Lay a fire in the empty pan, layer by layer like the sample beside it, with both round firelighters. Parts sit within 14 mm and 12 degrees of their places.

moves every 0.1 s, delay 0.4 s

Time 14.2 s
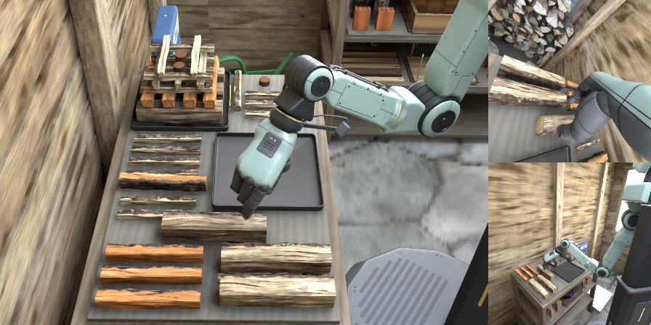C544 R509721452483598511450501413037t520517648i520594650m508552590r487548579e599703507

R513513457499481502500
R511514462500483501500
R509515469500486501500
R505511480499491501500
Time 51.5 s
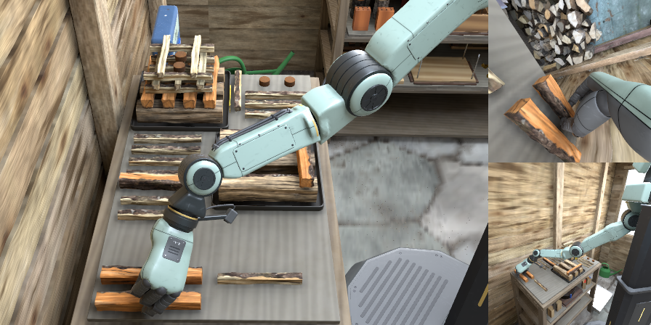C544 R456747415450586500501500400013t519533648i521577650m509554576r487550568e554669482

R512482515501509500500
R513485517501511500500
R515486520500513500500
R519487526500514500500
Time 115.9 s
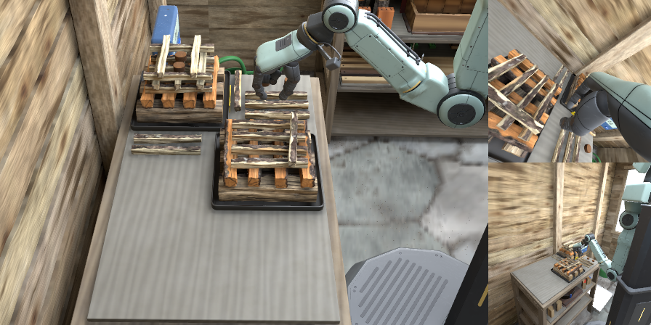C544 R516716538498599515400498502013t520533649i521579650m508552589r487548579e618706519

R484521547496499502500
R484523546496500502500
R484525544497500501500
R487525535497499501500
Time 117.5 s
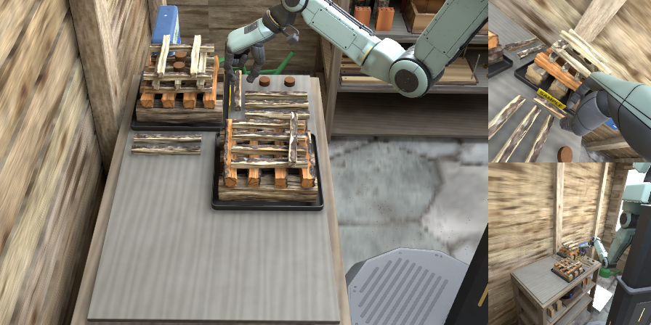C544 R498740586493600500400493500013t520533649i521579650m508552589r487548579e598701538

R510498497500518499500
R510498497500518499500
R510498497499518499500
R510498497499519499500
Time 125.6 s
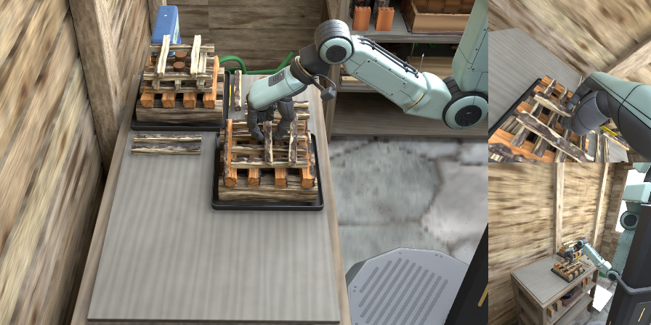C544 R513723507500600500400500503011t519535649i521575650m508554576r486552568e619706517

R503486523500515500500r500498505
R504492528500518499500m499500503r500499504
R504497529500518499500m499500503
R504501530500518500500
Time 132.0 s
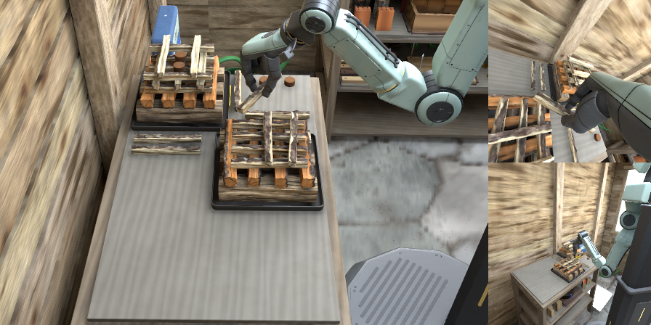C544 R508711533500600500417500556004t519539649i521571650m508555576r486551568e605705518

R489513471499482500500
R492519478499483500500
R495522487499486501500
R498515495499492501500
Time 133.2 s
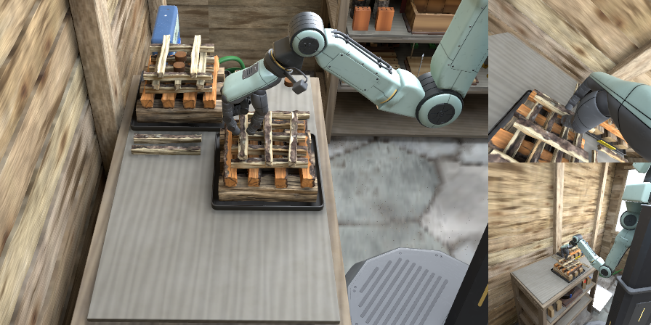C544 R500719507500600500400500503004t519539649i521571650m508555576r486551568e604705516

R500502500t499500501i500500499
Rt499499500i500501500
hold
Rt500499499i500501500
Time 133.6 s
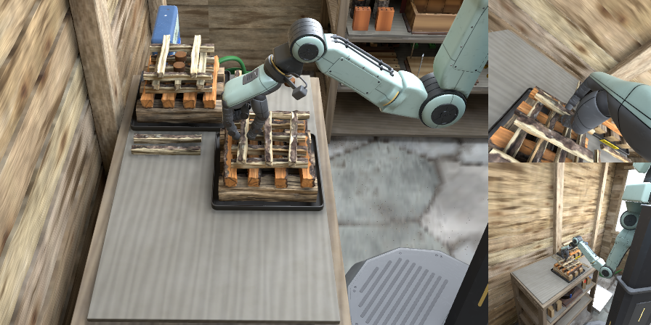C544 R500723507500600500400500504004t520539648i521571651m508555576r486551568e606705517

Rt500497500i500503500
Rt500495500i499507499m500499503r500499503
Rt500497500i499505500m500499504r500498507
R500499500t500499500m500498509r500497508
R500490500501498500500t500501500m500499504r500498508
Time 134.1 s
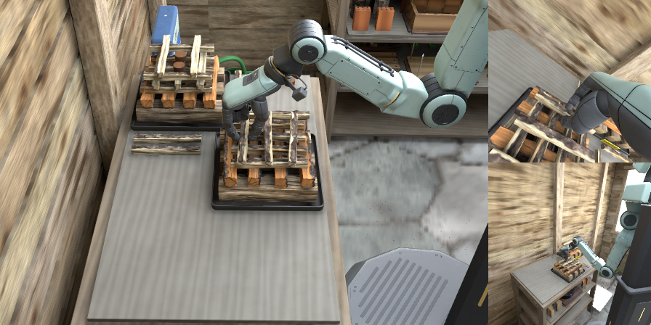C544 R500723507500600500400500504007t519537649i521573651m508554576r486551568e607705517

R501479501502496500500m500497506
R503478507503491500500t500499500i500501500m500499504r500500503
R507484515504486500500r500500502
R510491520505483500500m500501502
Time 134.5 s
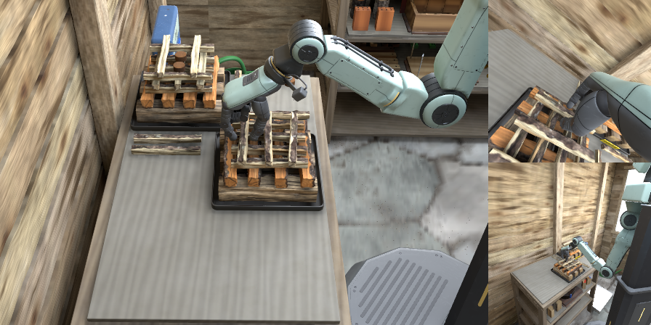C544 R500723507500600500400500504013t519533649i520579650m508553581r487549574e607705517

R511496522506483500500m500501502
R511500523506483501500
R511502523505483501500m500501502
R511503522505483502500
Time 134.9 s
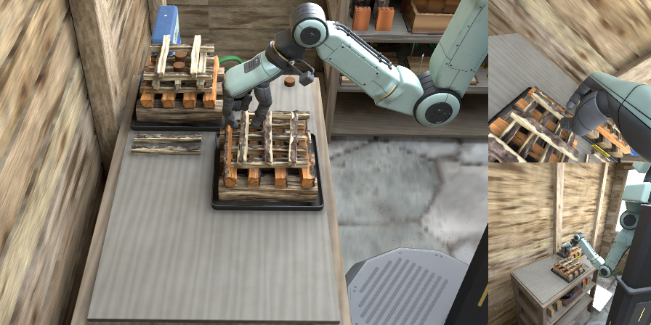C544 R501715511499600504400499490013t519533649i520580651m508551587r487548579e604704517

R511504522505483502500
R511506523505483502500
R511507523505483503500
R511508522505483503500
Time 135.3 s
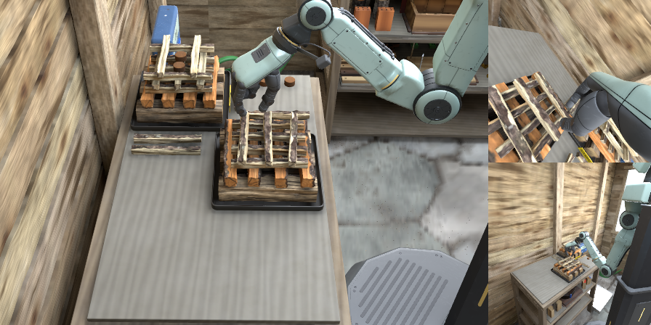C544 R506714521495599512407500464014t519533649i520580651m508552589r487548580e606705520

R511508522505483503500
R511509522505483503500
R511510522504483504500
R511511522503483504500
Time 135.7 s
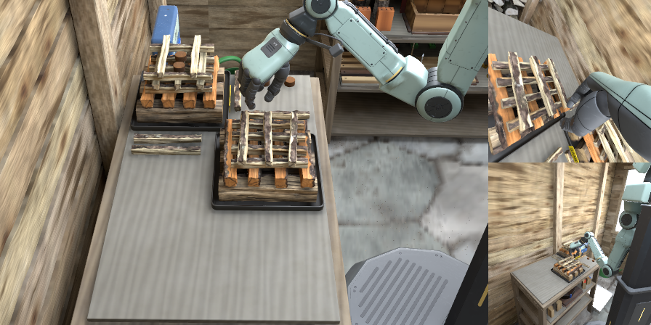C544 R510716531487598517419499441014t519533649i520580651m508552589r487548580e609705522

R511511521504483504500
R511513521504483504500
R510514520503483504500
R509515520502483505500
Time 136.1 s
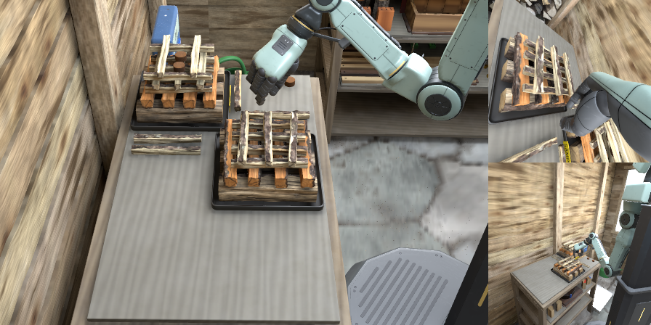C544 R514720541476595518438499422014t519533649i520580651m508552589r487548580e611705524

R509517519502483505500
R509519517502484505500
R508520515502484505500
R506522512502483505500
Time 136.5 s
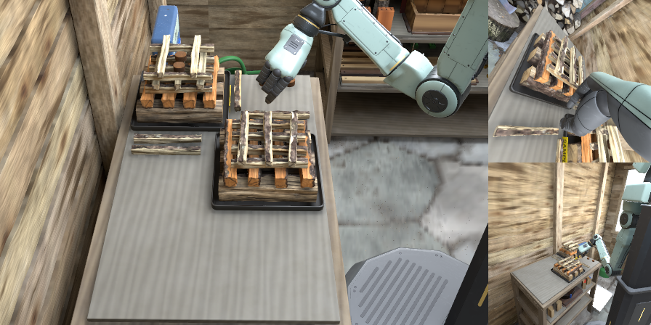C544 R519726550465592515460499408014t519533649i520580651m508552589r487548580e611705527

R504522508501484504500
R502515504500490502500
hold
R500501500501500500500
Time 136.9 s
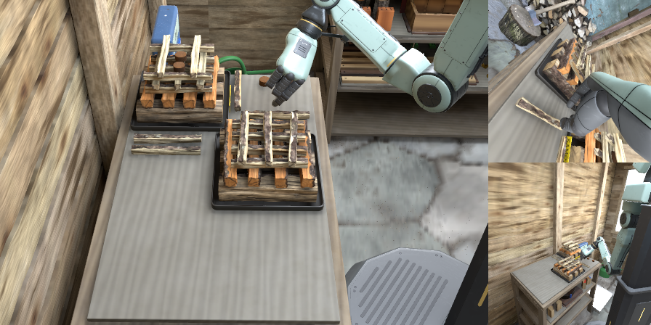C544 R522734557454589506485499401014t519533649i520580651m508552589r487548580e610705530

R500500500501500500500
hold
R500500500
R500509500
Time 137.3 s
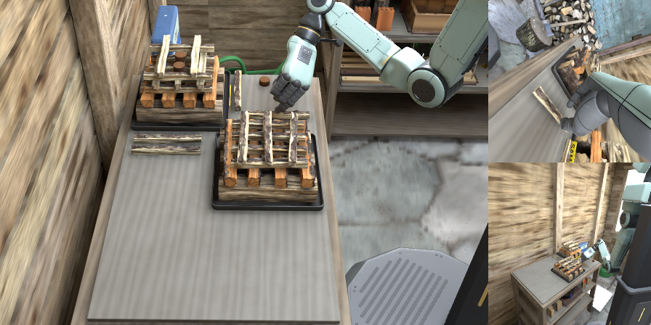C544 R523740559450586499500499400014t519533649i520580651m508552589r487548580e608704533

R499518499
R499519499
R500514500t500501500i500497500
R500508500t500505500i500493500
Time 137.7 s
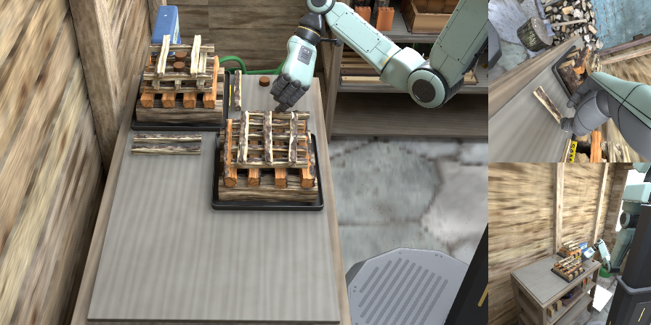C544 R523740559450586500501500400014t519533649i520580651m508552589r487548580e608704533

R500504500
Rt500505500i501493500
Rt500504500i501492499
Rt500504500i501492499
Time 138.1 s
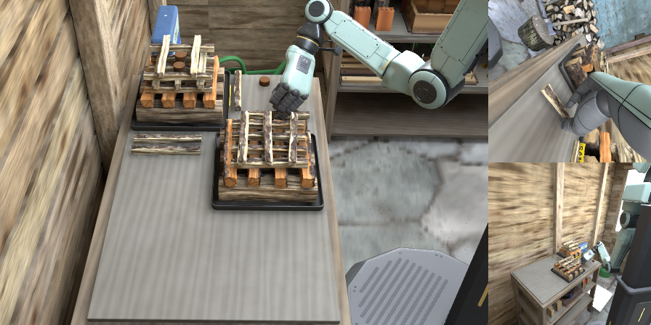C544 R522747559450586499500500400014t519533649i521580651m508552589r487548580e609704532

Rt501502499i501495498
Rt501507498i501492498m500500498r500501498
Rt501511496i502490496m500499496r500500496
Rt500508498i501493498
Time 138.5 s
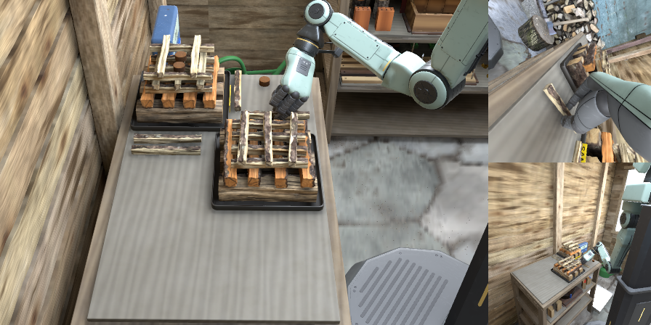C544 R522748559450586500501500400005t519538649i521572651m508552589r487548580e609704532

Rt501505498i501495498m500500496r500500496
R500499500t501505499m500500496r500500497
R500488499m500500496r500500497
R499474498m500500496r500501497
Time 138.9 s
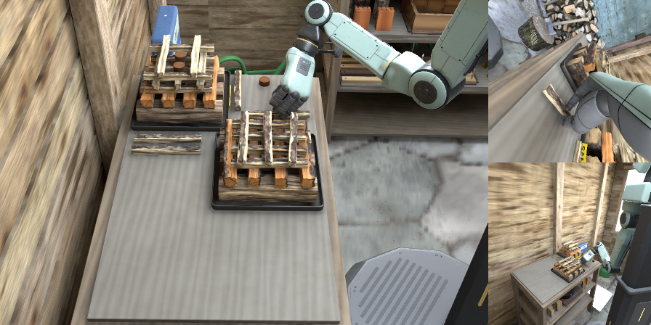C544 R522748559450586500500500400004t520538649i521571651m508552588r487549578e609704532

R498462490500501500500
R496455481500502500500t501507498i501494498m500501498
R494455473500502500500t501508498i501492498m500501498r500501498
R492457468499502500500t501509498i501491498m500501497r500501498
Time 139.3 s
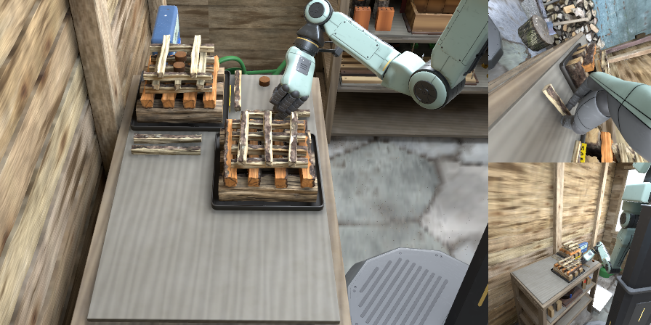C544 R522746559450586500500500400004t520538648i522571650m508552583r487548573e609704532

R491460464499502500500t501510497i501490497r500501497
R491463462t501511497i502489496m500501498r500501498
R490469458499501500500t501512497m500501498
R490477456499502500500r500501499
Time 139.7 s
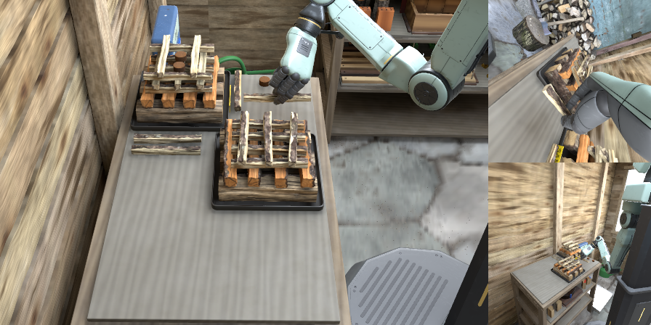C544 R521728552450587502498501400004t520538648i522571650m508553580r486550571e608704531

R492495465499502501500
R495514478499501501500
R498516490
R500508498
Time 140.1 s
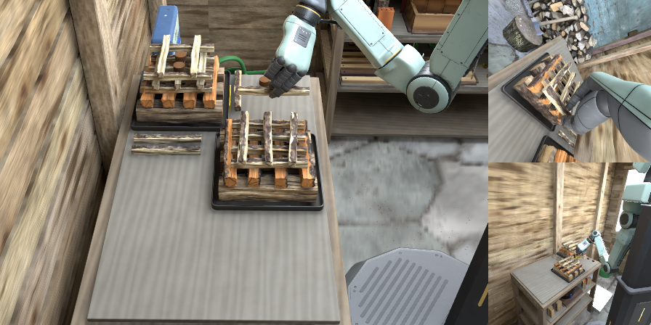C544 R517712535451587503495501400004t519538648i522570650m508554577r486551568e606704528

Rt502509497i501490497
Rt501506499i500493499
Rt501504499i500495499m500499501r500499501
R500504498500501500500m500499502r500499502
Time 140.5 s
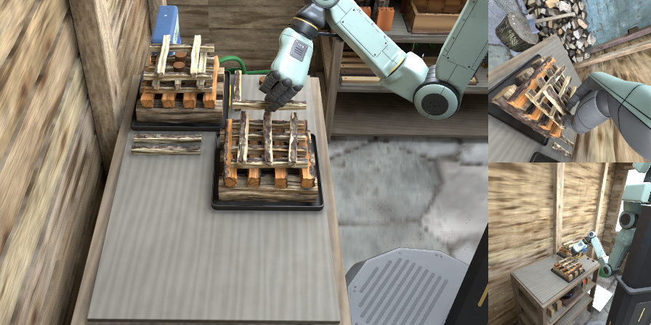C544 R515714524450587504493500400004t519539648i522571650m508554576r486552568e609705524

R500510498t501505499m500499503
R500510498500501500500r500500502
R500507499t501505499i501495499r500500501
R500504500t500502499i500498499m500500499
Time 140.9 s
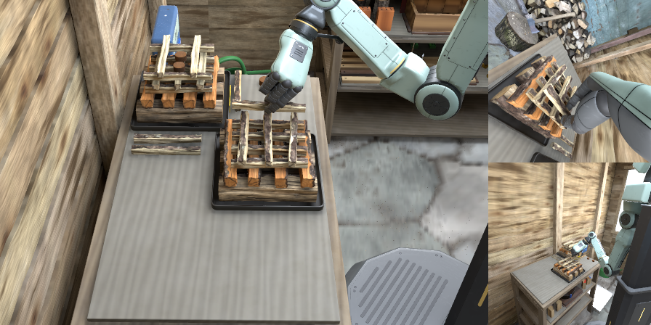C544 R515714524450587503493500400005t519538649i521571651m508554576r486552568e609705524

Rt500499500i500501500r500500499
hold
R500501500t500499500i500501500
Rt500499500i500501500
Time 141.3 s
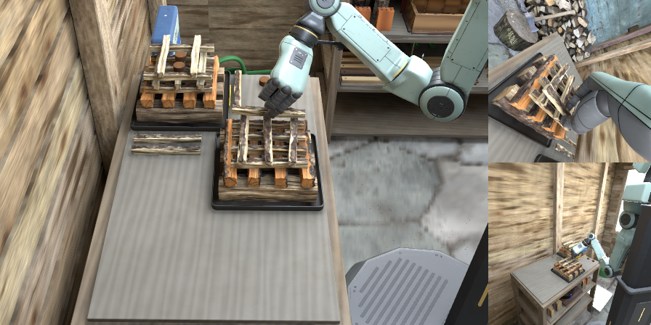C544 R515718523450587504492500400005t520538649i521571651m508553579r486551570e612706523

Rt500498500i499503500
Rt500496500i499507500m500500502r500499502
Ri499509500m500499506r500498506
Rt500499500m500499505r500499507
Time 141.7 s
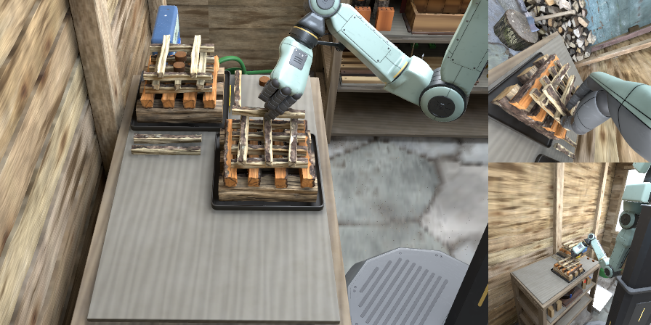C544 R515718524450587504492500400007t519536649i521572651m509553578r486551569e612706523

Rt500501500i499505500m500497505r500499507
R498491500t500502500m499499504r500499505
R494479500500500499500i500501500m499499504
R479479501500499498500i500498500
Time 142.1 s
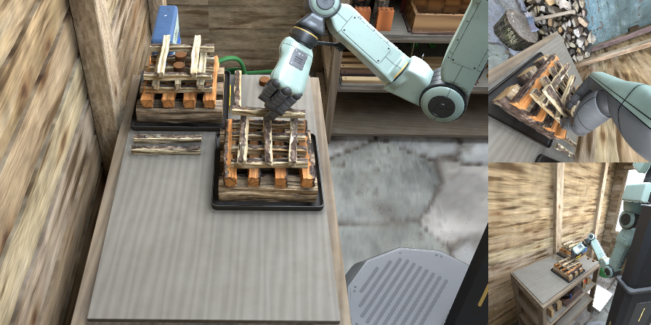C544 R515718524450587504492500400013t519533649i521577650m509553580r487550571e612706523

R461487501500498497500i500496500m500501502
R451495501500498497500m500501502
R448500501499499497500
R449505500499499497500i500499500m500501502
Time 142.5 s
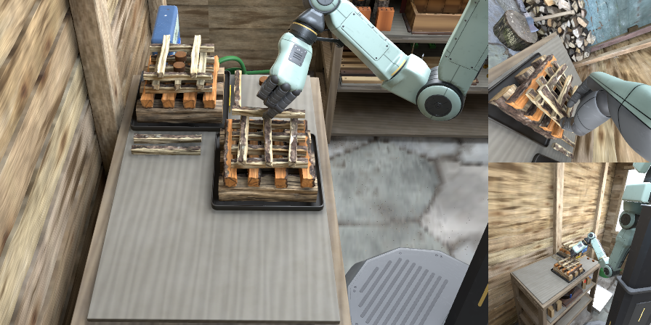C544 R514714524451587504492500400013t519534649i520582650m508551586r487548579e609705524

R451508501500498497500
R452512501500498498500m500501501
R453515501500499498500
R457519501500499498500
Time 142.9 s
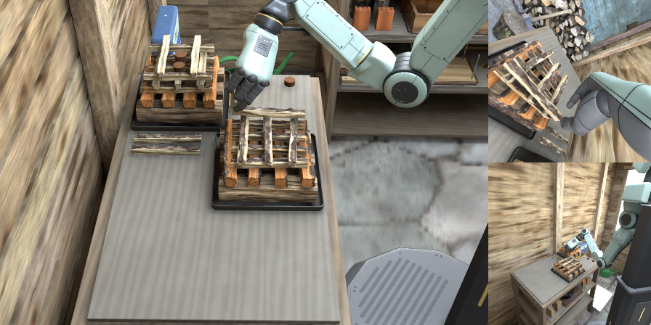C544 R494711524455589503494500400011t519534649i520578650m508551588r487548579e589700529

R463521501500499498500
R468523501500499499500
R473525501500499499500
R478527500500499499500
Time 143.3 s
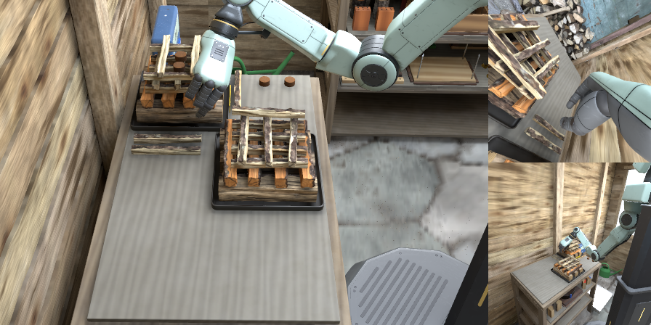C544 R473717524460592501497500400012t519534649i520578650m508552589r487548579e571690532

R483529500500499499500
R489530501500499499500
R494526501500499499500
R498515501
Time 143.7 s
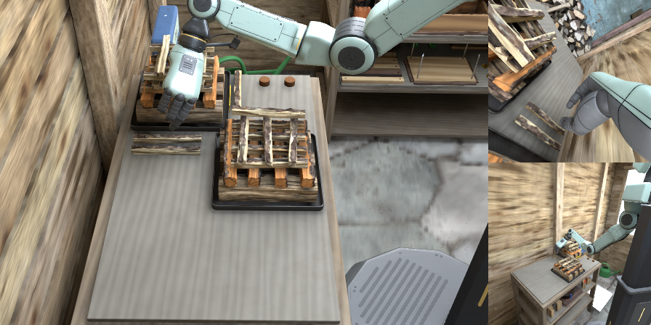C544 R459727524463593500499500400012t519534649i520578650m508552589r487548579e558681534

hold
hold
R501507500501501500500
R500514500
